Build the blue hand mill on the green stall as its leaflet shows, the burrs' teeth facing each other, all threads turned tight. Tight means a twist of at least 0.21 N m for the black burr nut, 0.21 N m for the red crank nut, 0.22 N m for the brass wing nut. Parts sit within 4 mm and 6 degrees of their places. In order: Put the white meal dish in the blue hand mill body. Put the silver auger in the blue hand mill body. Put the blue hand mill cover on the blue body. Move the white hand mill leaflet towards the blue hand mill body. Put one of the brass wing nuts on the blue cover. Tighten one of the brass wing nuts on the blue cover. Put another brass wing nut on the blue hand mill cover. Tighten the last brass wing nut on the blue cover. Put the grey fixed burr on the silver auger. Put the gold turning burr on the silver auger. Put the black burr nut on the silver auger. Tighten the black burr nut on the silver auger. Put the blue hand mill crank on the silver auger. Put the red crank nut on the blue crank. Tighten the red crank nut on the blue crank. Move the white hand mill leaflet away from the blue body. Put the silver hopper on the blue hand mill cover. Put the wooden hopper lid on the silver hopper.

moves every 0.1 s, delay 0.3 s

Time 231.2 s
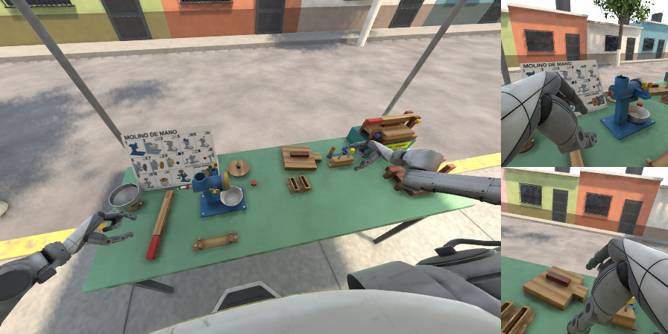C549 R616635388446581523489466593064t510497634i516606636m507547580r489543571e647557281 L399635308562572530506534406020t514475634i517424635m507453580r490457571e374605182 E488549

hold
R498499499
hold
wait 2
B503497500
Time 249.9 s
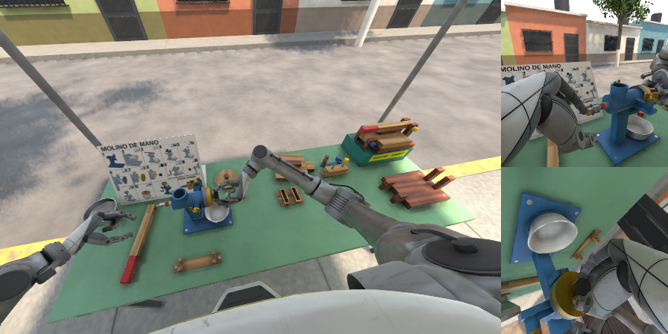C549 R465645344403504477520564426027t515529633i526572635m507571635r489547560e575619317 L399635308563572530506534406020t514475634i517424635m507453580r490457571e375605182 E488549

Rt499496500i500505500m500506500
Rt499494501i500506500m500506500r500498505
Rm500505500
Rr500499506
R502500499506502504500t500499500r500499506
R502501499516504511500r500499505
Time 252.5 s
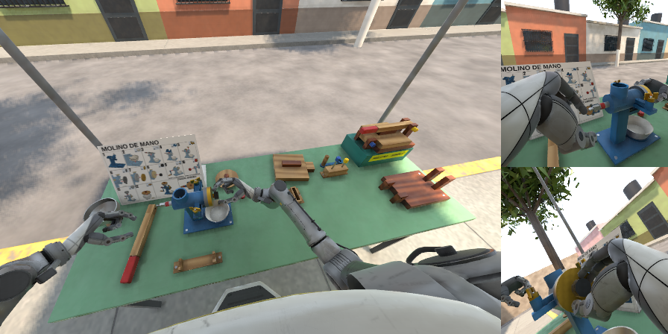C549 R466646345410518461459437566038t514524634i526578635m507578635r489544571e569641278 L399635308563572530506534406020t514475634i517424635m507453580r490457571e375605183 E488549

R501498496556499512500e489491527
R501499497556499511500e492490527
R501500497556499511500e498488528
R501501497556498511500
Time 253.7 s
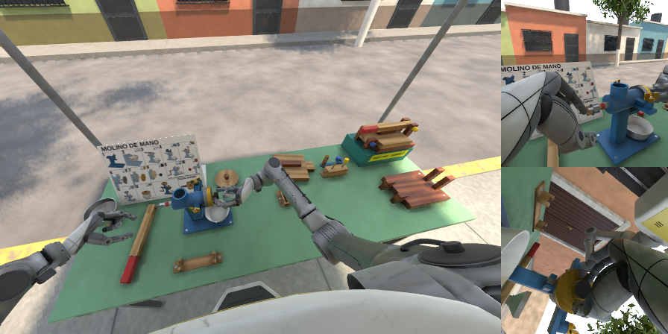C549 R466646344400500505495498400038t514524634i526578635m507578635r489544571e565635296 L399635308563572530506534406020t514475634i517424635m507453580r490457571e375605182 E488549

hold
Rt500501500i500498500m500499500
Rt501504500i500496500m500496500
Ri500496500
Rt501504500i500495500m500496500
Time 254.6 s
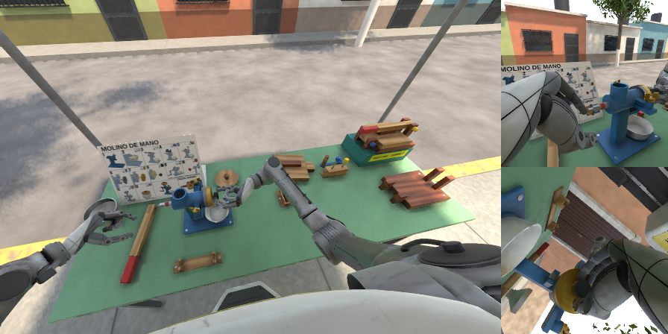C549 R466645344400500505495500400028t515528634i526572635m507572635r489544571e565635296 L399635308563572530506534406020t514475634i517424635m507453580r490457571e375605182 E488549

R501499499496500499500t503528490i498487496m499488495
R501499499481500496500t502525492i498488496m499490496r500500497
R501498499465500493500t502524493i498488497m500490497r500500497
R501497500453501490500t502523493r500500497
R501497500446501489500t501521493i498489497m500491497r500500497e499501498
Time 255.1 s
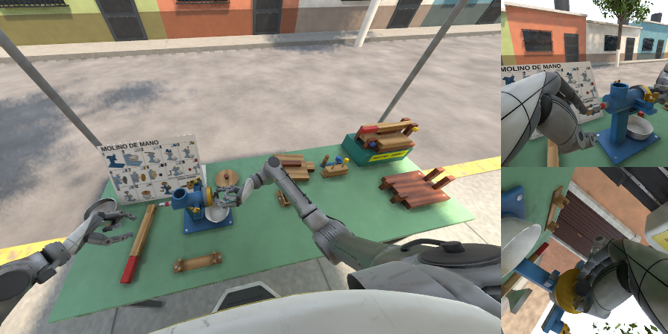C549 R466645344400502505495495400024t515530634i526571635m506570634r489544569e565635296 L399635308563572530506534406020t514475634i517424635m507453580r490457571e375605182 E488549

R501497500443500489500t501518494i498490497m500492497r500501497
R501498501443500489500t501516495i499491497m500494498r500501497
R501498502443501489500t500515496i499492498r500501497e508505488
R501499502443501489500t500514496r500501497
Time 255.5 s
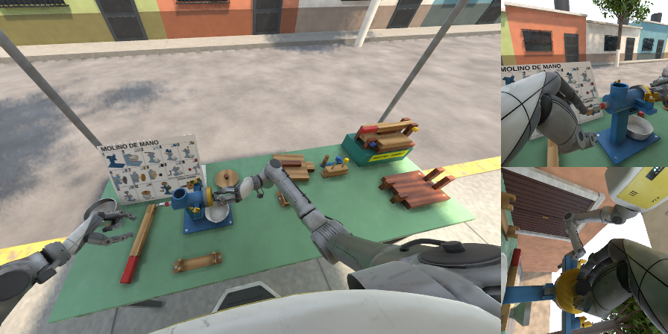C549 R466645344402520496487426434024t515530634i525571635m506570634r489544564e564635295 L399635308563572530506534406020t514475634i517424635m507453580r490457571e375605182 E488549

R501500502443501488500t500514496e519504486
R501500502443501488500t500515496m500495499r500501499
R501501502443501488500t500514496e530498492
R501501501443501488500t500515496
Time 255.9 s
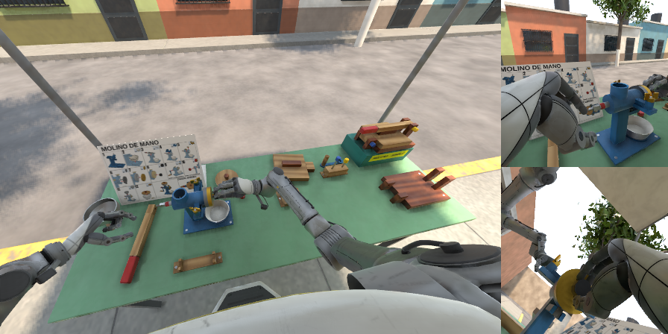C549 R466645345407526475471405509025t515530634i526571635m507571634r489546561e569637291 L399635308563572530506534406020t514475634i517424635m507453580r490457571e375605182 E488549

R501501501444501488500t500515496m500494498e541483513
R500502500444501488500t500514496
R500502500443501488500t500514496i499493498
R500502499443501488500t500515496m500495499e534452551
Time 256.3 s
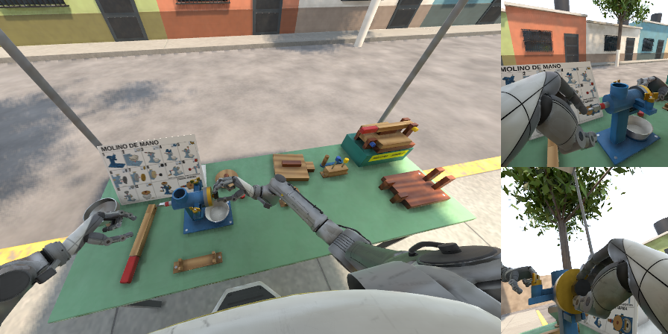C549 R466645345410516459458440568025t515530634i526571635m507571635r489546561e583634291 L399635308563572530506534406020t514475634i517424635m507453580r490457571e375605182 E488549

R500502498444500487500t500515496e523441561
R501501498444499487500t500516496
R501501498444499487500t500516496i498493498e498431564
R501501498444499487500t500515496
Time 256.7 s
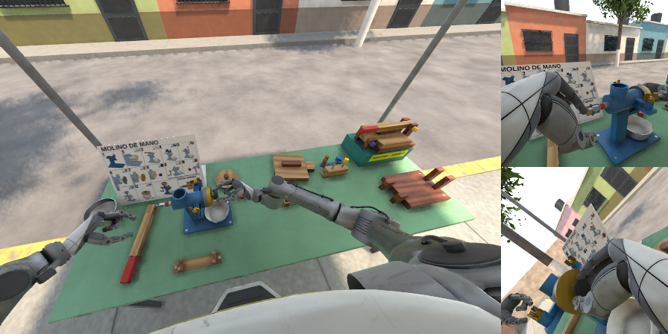C549 R465646344411492456455526585025t515530634i526571635m507571635r489546561e596615310 L399635308563572530506534406020t514475634i517424635m507453580r490457571e374605182 E488549

R501500497444499487500t500515496e485449540
R501500497444499487500t500515496e487465526
R501499497444498488500t500515496e491485512
R501499497444498488500t500515496e493501503
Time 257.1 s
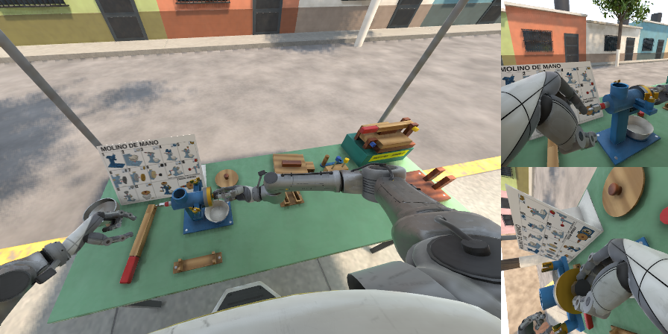C549 R466646344408475470465587535025t515530634i525571635m507571635r489546561e594591331 L399635308563572530506534406020t514475634i517424635m507453580r490457571e375605182 E488549

R501498497444499488500t500514496e493513496
R501498497446499489500t500514496e493523491
R501498497452499491500t500514496e491526489
R501498498462499493500t500514496
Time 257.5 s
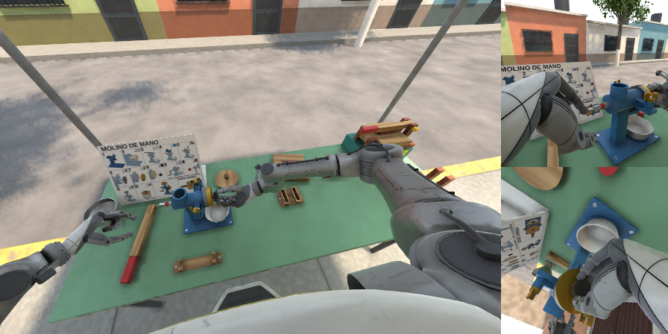C549 R466646344403476491482589458025t515529634i525571635m507571635r489546561e592589334 L399635308563572530506534406020t514475634i517424635m507453580r490457571e375605182 E488549

R501498499479499497500t500515496
R500499499493499500500t500515496
Rt500515496
Rt500515496
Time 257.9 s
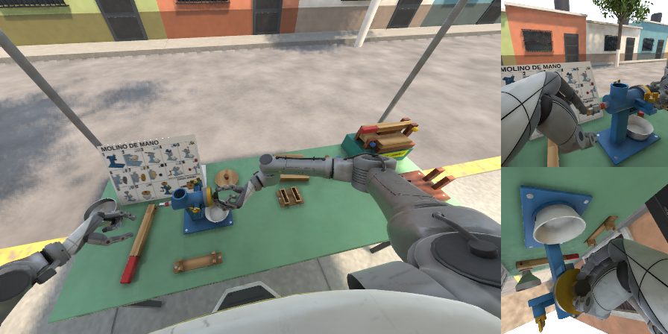C549 R466646344401485501491557419025t515529634i525571635m507571635r489546561e589595332 L399635308563572530506534406020t514475634i517424635m507453580r490457571e375605182 E488549

Rt500511498i500496499m500496499
Rt500503500i500499500m500499500
Rt500499500i500501500m500501500
hold
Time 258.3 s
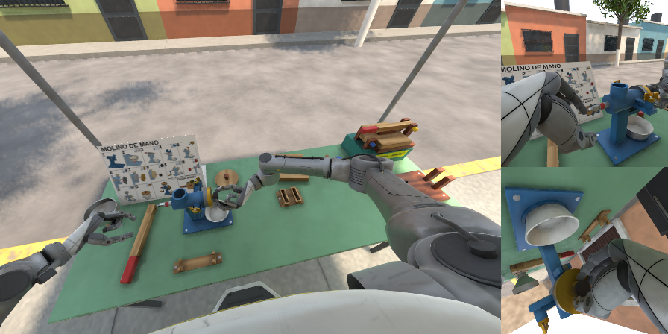C549 R466646344401485501491555417028t515527634i526571635m507571635r489546561e588595332 L399635308563572530506534406020t514475634i517424635m507453580r490457571e375605182 E488549

Ri500501500m500501500
Rt500499500i500501500m500501500
Rt500497500i500504500m500504500
Rt499495500i500505500m500507500r500499503
Rt499497500r500498506
Ri500503500m500503500r500497507
R501499499504500501500r500499506
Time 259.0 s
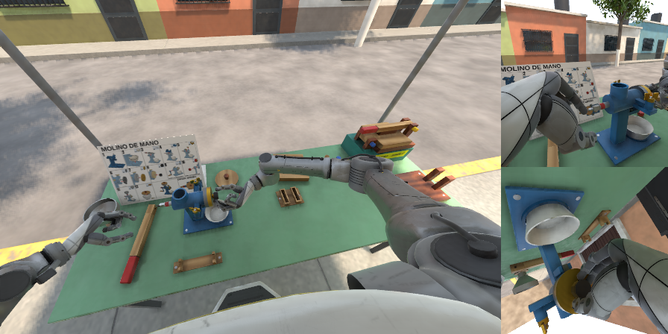C549 R466646344401485501491555417037t514524634i526576635m507577635r489545562e588595331 L399635308563572530506534406020t514475634i517424635m507453580r490457571e375605182 E488549

R501500500519500504500r500500505
R501501501535500507500r500500503
R501501501547500510500
R501500501554501511500
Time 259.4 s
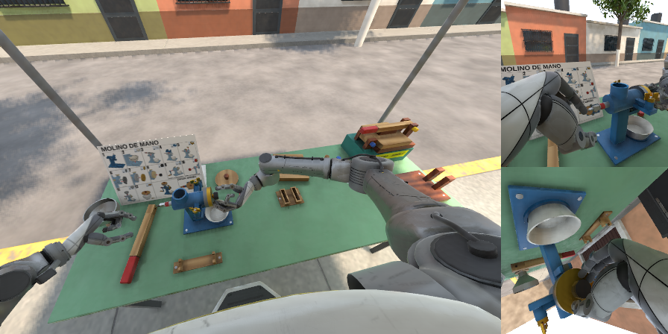C549 R466646344402481497488569429039t514523634i526578635m507579635r489544570e589595331 L399635308563572530506534406020t514475634i517424635m507453580r490457571e375605182 E488549

R501499501556501512500
R501498501557501512500
R501499501557501512500e506499498
R500497501556501512500
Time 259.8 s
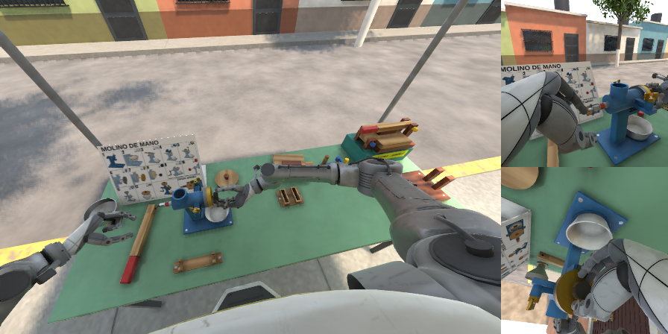C549 R465646344405474481476596487039t514523634i526578635m507579635r489543571e595596328 L399635308563572530506534406020t514475634i517424635m507453580r490457571e375605182 E488549

R501497501556501512500
R501497501557501512500
R501498500556501512500e499529481
R501497499556500513500
